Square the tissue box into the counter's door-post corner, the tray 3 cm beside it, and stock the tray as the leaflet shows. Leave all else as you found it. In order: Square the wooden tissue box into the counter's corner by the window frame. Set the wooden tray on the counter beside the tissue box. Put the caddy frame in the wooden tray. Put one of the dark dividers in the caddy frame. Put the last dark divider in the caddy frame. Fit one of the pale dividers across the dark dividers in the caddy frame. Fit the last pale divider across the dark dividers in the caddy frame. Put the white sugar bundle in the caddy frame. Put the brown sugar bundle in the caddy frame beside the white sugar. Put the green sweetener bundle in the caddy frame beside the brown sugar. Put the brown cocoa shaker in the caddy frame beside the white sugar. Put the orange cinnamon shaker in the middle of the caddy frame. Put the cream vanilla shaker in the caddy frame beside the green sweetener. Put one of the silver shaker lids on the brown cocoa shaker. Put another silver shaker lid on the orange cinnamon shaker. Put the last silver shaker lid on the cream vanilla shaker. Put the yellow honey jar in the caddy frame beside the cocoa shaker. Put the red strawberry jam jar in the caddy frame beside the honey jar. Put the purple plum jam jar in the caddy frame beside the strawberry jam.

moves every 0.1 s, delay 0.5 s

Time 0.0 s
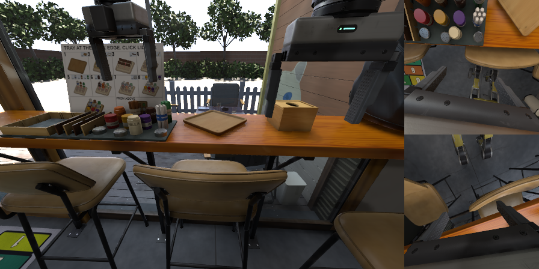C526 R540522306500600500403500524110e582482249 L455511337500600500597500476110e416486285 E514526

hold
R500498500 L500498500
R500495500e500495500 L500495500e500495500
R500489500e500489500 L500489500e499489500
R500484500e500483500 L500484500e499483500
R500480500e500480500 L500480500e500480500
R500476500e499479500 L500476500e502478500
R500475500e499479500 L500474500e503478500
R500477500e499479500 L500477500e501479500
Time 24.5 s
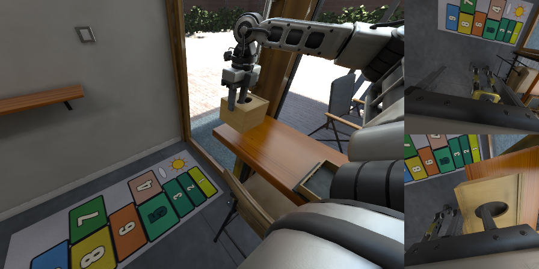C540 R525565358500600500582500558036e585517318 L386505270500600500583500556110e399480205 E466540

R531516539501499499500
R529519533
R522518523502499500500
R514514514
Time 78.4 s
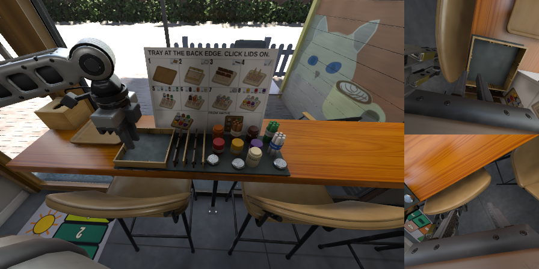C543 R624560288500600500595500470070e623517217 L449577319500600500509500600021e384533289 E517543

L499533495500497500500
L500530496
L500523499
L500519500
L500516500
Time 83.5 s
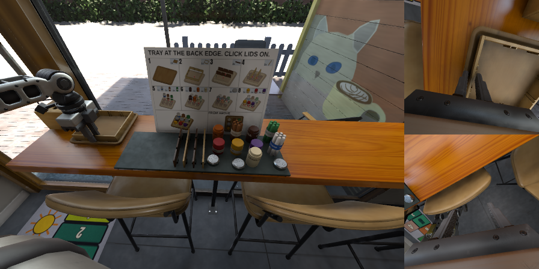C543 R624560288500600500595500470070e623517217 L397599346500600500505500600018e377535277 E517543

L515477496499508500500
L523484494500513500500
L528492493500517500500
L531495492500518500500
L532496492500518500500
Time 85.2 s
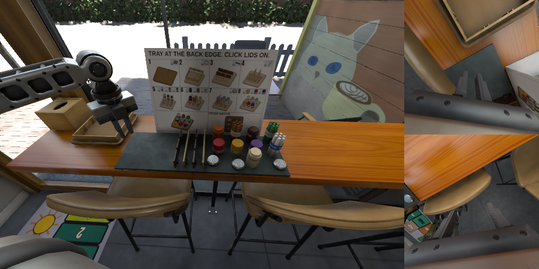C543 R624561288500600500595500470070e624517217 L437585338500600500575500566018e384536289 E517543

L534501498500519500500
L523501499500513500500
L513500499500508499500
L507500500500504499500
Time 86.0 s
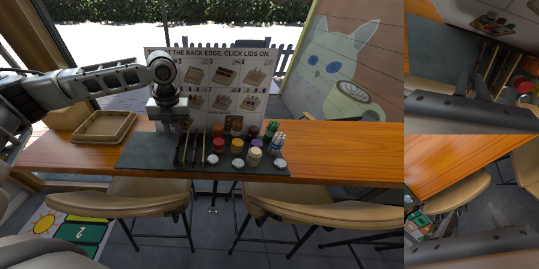C543 R624560288500600500595500470070e623517217 L474586336499600500600501499018e407538310 E517543

hold
L500510499
L499520499
L499522499
L499519500
L500513500
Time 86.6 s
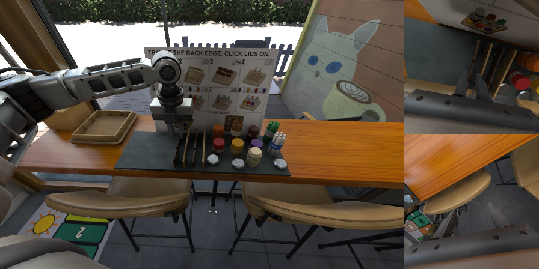C543 R624560288500600500595500470070e623517217 L476586336500600500600500496018e409538311 E517543

L500507500
L500503500
L500502500500501500482
hold
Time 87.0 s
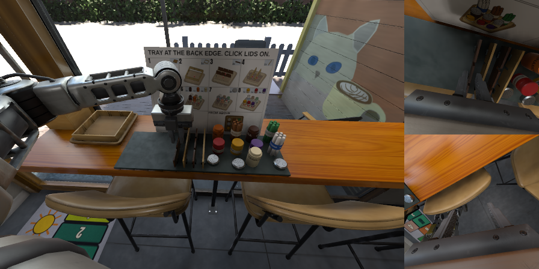C543 R624560288500600500595500470070e623517216 L476593335500600500600500496018e408541311 E517543

hold
hold
hold
hold
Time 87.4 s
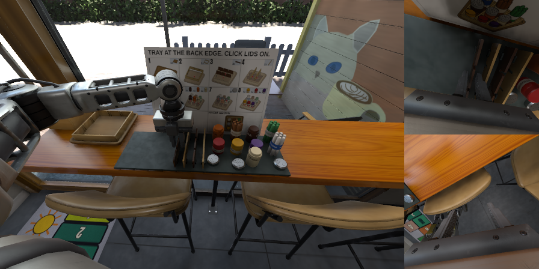C543 R624560288500600500595500470070e623517217 L476596335500600500600500496018e408542310 E517543

L500498500
L500490500
L499481500500499500500
L495474500500497500500
L487473501500494501500
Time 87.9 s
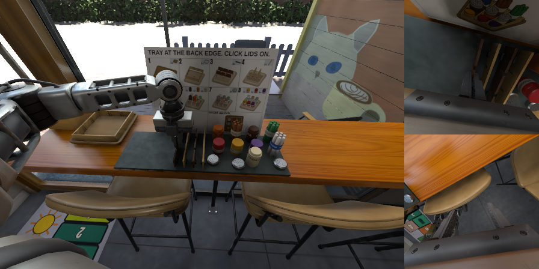C543 R624560288500600500595500470070e623517217 L476597335500600500600500495004e408543310 E517543

L472481502500487501500
L457492503500480501500
L449498503501476500500
L448499503501475500500e465493470
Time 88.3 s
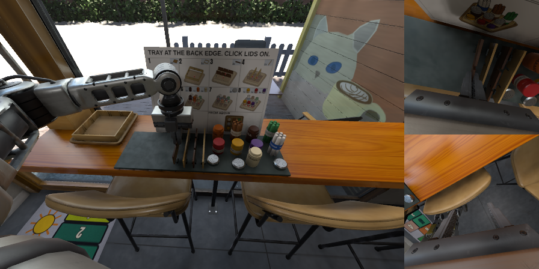C543 R624560288500600500595500470070e623517216 L476593335500600500600500495004e408541310 E517543

L448498504500475501500
L448498506500476501500
L449499510501475501500
L450499514501474501500
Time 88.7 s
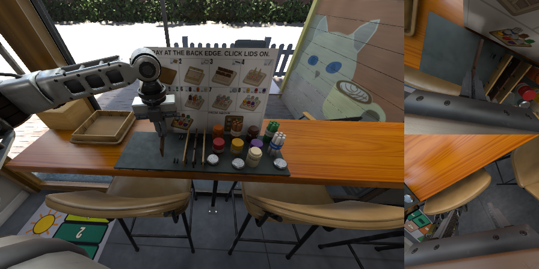C543 R624560288499600500595500470070e623517217 L462584336499600501598501519004e400538305 E517543

L453499520500474501500
L456499526500474501500
L459500532501474501500
L462500536502475502500
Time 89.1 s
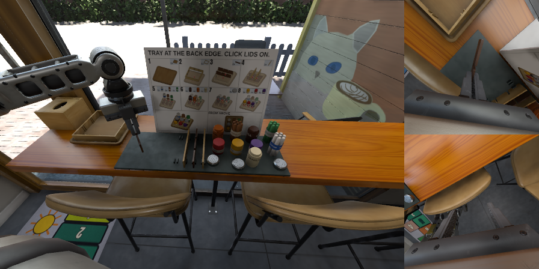C543 R624561288500600500595500470070e623517217 L439584339499600501585501553004e387536293 E517543

L465500538501476502500
L467500539501476501500
L469500538501477501500e519497523
L473501534502480501500
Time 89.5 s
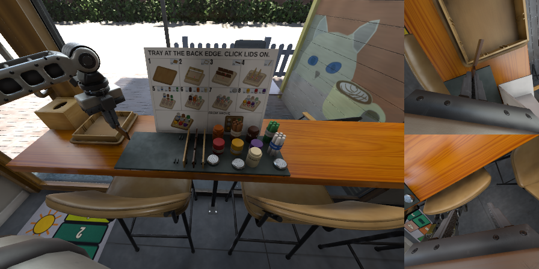C543 R624561288500600500595500470070e623517216 L419584348497600500557501582004e382535287 E517543

L481502524502486501500
L489504514501492501500
L496504507
L499504503500499501500
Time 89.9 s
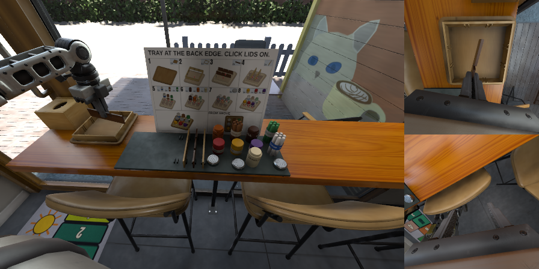C543 R624561288500600500595500470070e623517216 L404584364496600500524501597004e387536293 E517543

hold
hold
hold
hold
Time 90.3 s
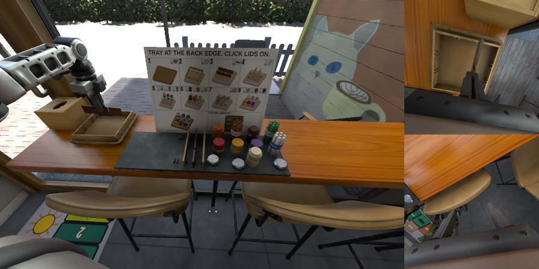C543 R624560288500600500595500470070e623517216 L396585373495600500506500600004e394535301 E517543

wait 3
L503502500
L506505499
L505506500
L501506500
L500506500
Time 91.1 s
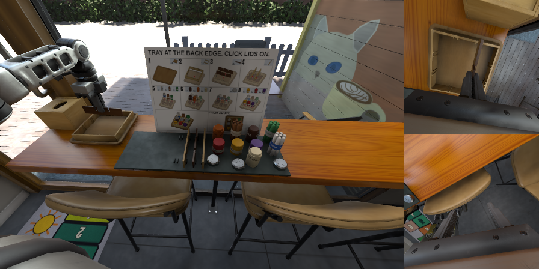C543 R624560288500600500595500470070e623517217 L396586373495600500505500600004e395535301 E517543

L500506500
L501504500
L502502500
L502504500
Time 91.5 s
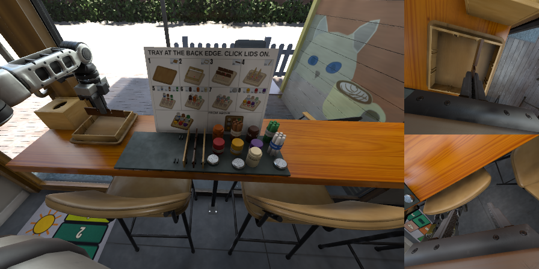C543 R624560288500600500595500470070e623517217 L398587373494600500505500600004e395536301 E517543

L501508500
L500510500500499498500
L499510500500499497500
L498511500500500497500
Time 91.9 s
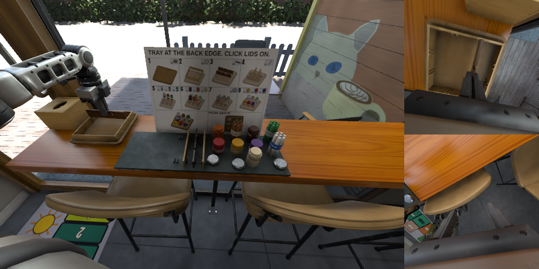C543 R624560288500600500595500470070e623517217 L398590373495600500505500600004e395537301 E517543

L499511500500500497500
L499507500500500498500
hold
L500500500
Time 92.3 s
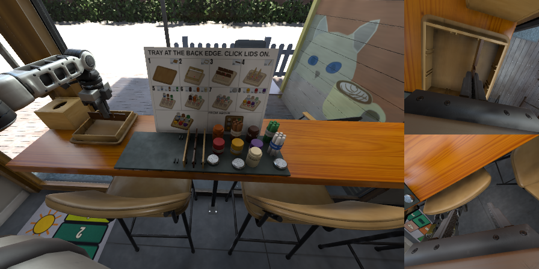C543 R624560288500600500595500470070e623517217 L398593373496600500504500600004e395538301 E517543

hold
L500500500500500500514
hold
hold
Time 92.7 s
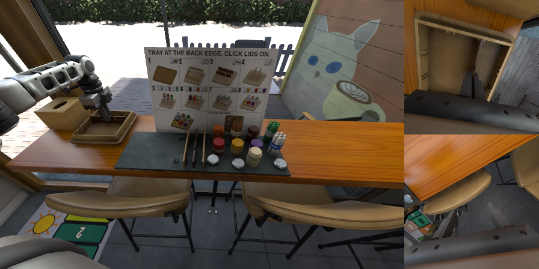C543 R624560288500600500595500470070e623517216 L398597373500600500504500600004e395540301 E517543

hold
L500499500
L500490500
L501481499
L506475493500504500500
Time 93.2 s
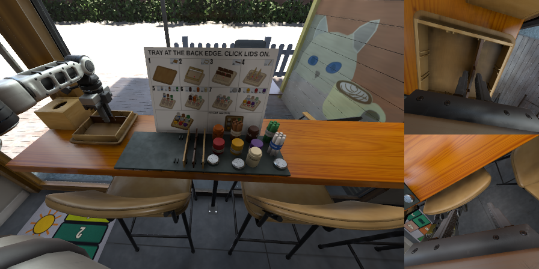C543 R624560288500600500595500470070e623517217 L398597373500600500504500600018e395540301 E517543

L512476485500508500500
L520484475500513500500
L526494468500517500500
L528498465499519500500
L529499465499519499500
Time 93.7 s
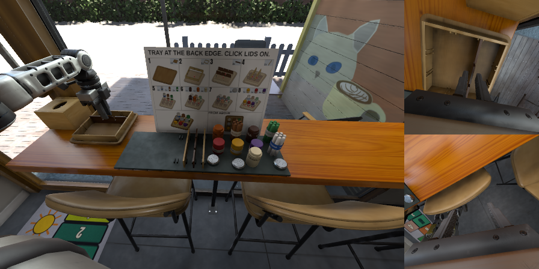C543 R624560288500600500595500470070e623517216 L398593373500600500504500600018e395538301 E517543

L530499466499519499500
L531499467499518499500
L533499471499518500500
L536500475499519500500e500498501
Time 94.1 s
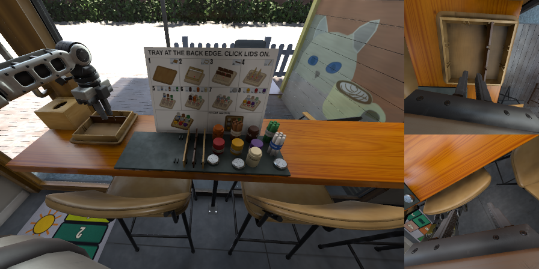C543 R624560288500600500595500470070e623517217 L407586362499600501526499597018e387536294 E517543

L542501479499521499500e505498508
L547501483500522499500
L551501488500523500500
L553501492499523500500
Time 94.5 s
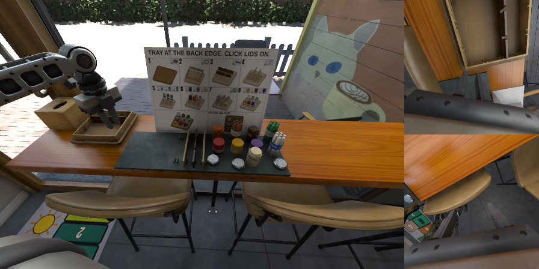C543 R624560288500600500595500470070e623517217 L420585347500600501551500586018e382536287 E517543

L554501495499522500500
L554501497500522499500
L554501497500522499500e535502529
L554501497500522500500e539501528
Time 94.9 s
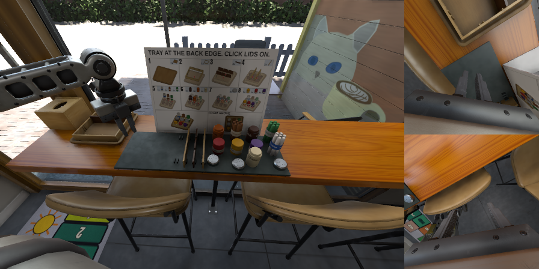C543 R624560288500600500595500470070e624517217 L436585339500600501573500569018e384536290 E517543

L553502497500522500500e543502526
L551502498500521500500e540503521
L541501498500517499500e533501515
L529501498500512499500
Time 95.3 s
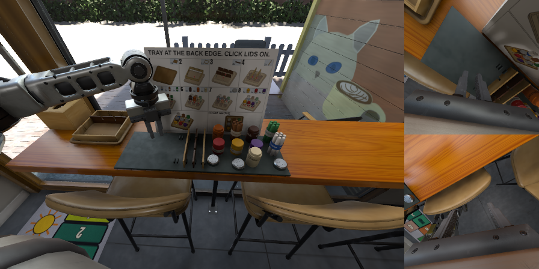C543 R624560288500600500595500470070e623517217 L462586337500600500593500537018e396538302 E517543

L517500499500507500500
L509500500500504500500
L504500500
hold
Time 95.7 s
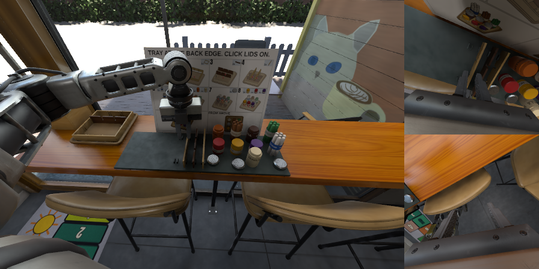C543 R624561288500600500595500470070e623517216 L485586335499600500600501505018e414539314 E517543

hold
hold
hold
L499510499
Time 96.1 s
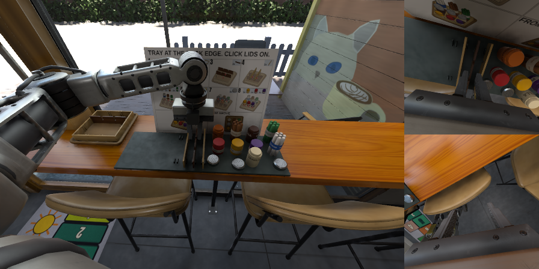C543 R624561288500600500595500470070e623517217 L491586335500600500600500495018e422539317 E517543

L499519498
L499522499
L500520499
L499514500
L500507500
L500503500
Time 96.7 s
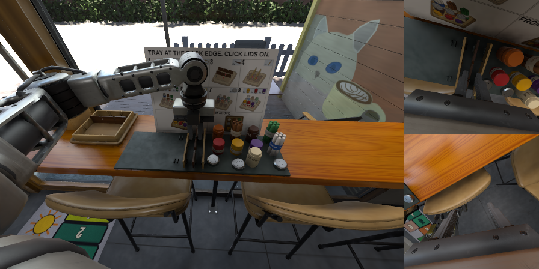C543 R624560288500600500595500470070e623517217 L491587335500600500600500496018e422540317 E517543

L500501500501501500482
hold
L500500500500500500500
hold
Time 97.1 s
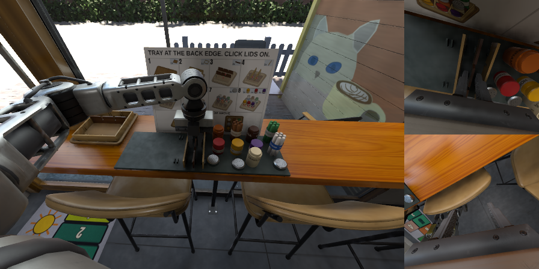C543 R624560288500600500595500470070e623517216 L491596334500600499600500496018e422544316 E517543

hold
hold
L500498500
L500490500
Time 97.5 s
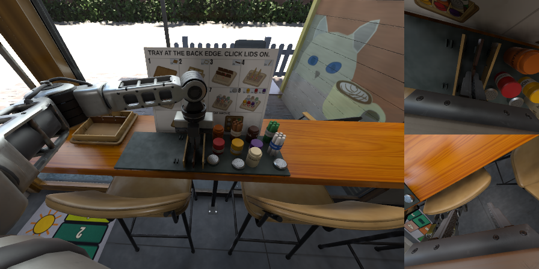C543 R624560288500600500595500470070e623517217 L491597335500600500600500495004e421544316 E517543

L499480500
L493474501500497500500
L483474501500492500500
L467482502500485500500e472488490
L452493503500479501500
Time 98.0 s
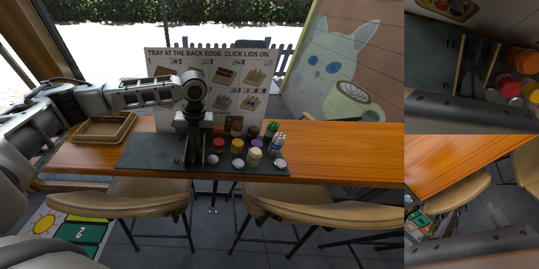C543 R624560288500600500595500470070e623517216 L491596334500600500600500495004e421544316 E517543

L445498504500476501500
L445499503501476501500
L445498503501476501500
L445498504500476501500
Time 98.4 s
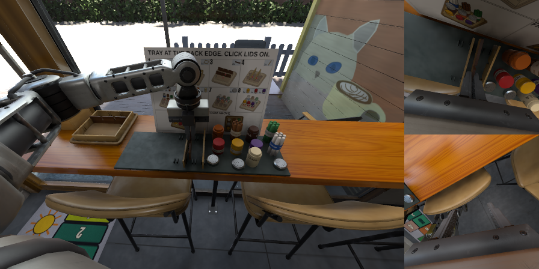C543 R624561288500600500595500470070e623517217 L488587335500600500600500501004e418540315 E517543

L445499504500476501500
L446499505501475501500
L446498507501475501500
L446499511500475501500
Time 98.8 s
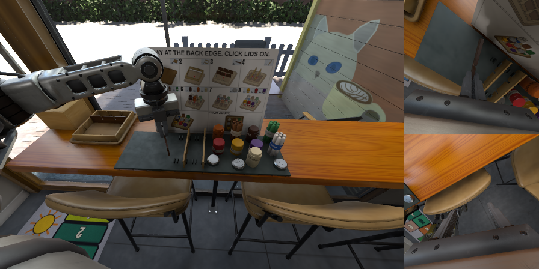C543 R624560288499600500595501470070e623517216 L463584336499600501593500538004e401538306 E517543

L448500516500475501500
L450500521501475501500
L452500525501476501500
L454500528501476501500
